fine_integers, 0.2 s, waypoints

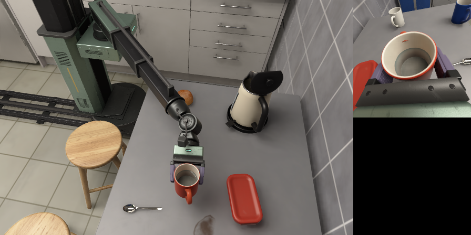R 631 -812 162, 10 -95 -29, -100 -10 0, 79. Camera 667 -1144 896, -12 61 -78, 98 19 -1
63094,-81216,16190,15020,-13623,11220,7882

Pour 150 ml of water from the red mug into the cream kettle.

63097,-81233,18817,15160,-13754,11105,6400
